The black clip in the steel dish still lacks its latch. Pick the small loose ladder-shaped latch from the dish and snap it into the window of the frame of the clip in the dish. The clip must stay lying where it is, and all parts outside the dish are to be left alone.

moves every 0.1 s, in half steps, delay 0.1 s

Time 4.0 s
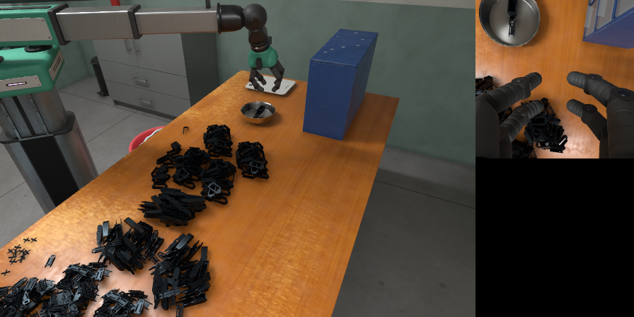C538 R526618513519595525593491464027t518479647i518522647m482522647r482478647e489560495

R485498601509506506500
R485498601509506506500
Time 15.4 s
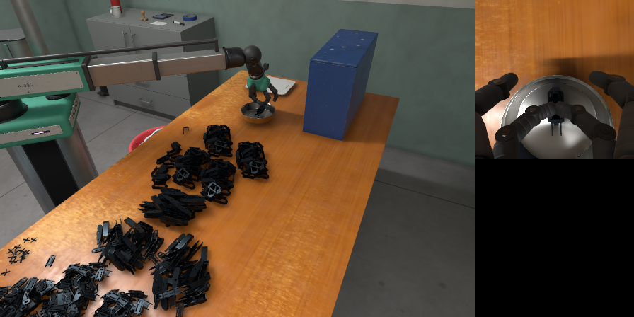C538 R526661560520592533587499450081t518451647i518548647m482506641r482495641e489605535

Ri500501500r500513492
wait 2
R500504500
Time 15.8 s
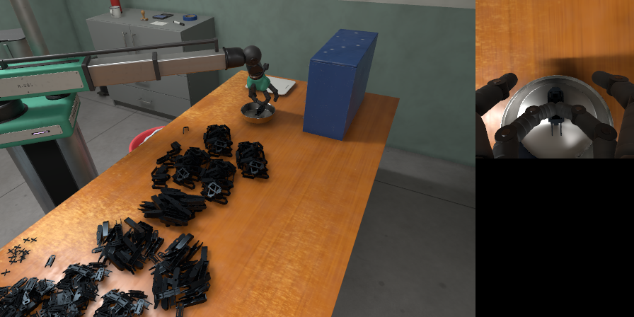C538 R526661560520592533587499450082t518451647i518549647m482506641r482495640e489605535

R500514500e500516498
R500524500e500524498
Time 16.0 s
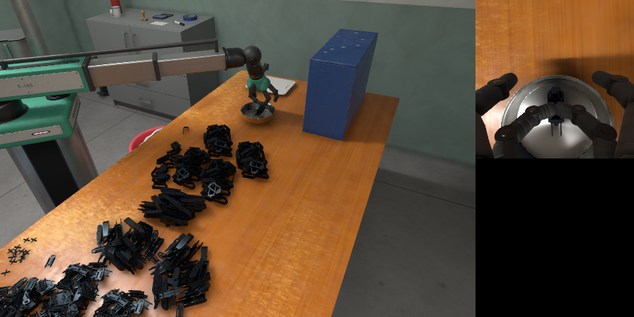C538 R526662560520592533587499450082t518451647i518549647m482506641r482495640e489606535

R500524500e500524498
R500514498e500514500
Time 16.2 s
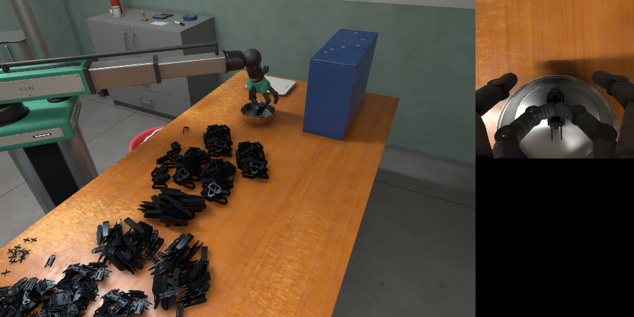C538 R526665560521592534587499450082t518451647i518549647m482506639r482496639e489609535

Rm500481490
Rr500517493
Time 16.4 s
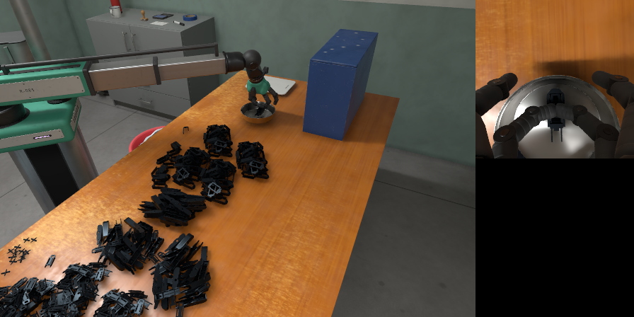C538 R526665560520592533587499450082t518451647i518549647m482506638r482496638e489609535

R500504498r500518492
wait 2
R502494498m500482492e497492495
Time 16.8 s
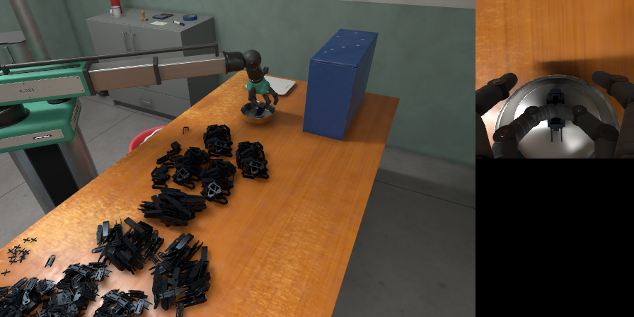C538 R526665560520592533587499450082t518451647i518549647m482506637r482496637e489609535

R502480500e497476495
R500462500m500482491e495464495
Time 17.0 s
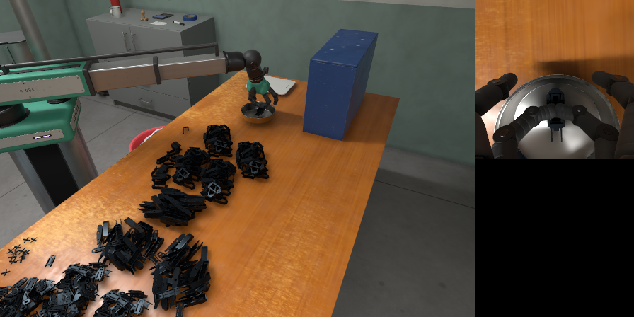C538 R526665560520593532587499450082t518451647i518549647m482506639r482496639e489607535

R498446500502500498500e493456493
R500440500e493454491
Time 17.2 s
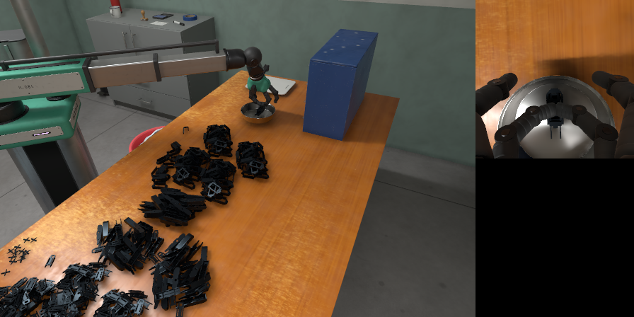C538 R526660560520592533587499450082t518451647i518549647m482506640r482496640e489602535

R500444500e495456493
R500446500e498456498
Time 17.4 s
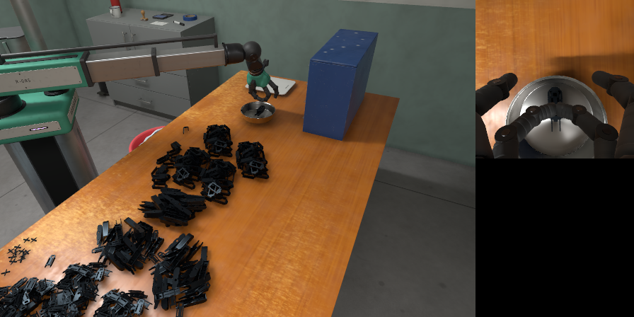C538 R526654560521591535587499450082t518451647i518549647m482506640r482496640e488597534

R502448500e500458500
R500448500e500458498
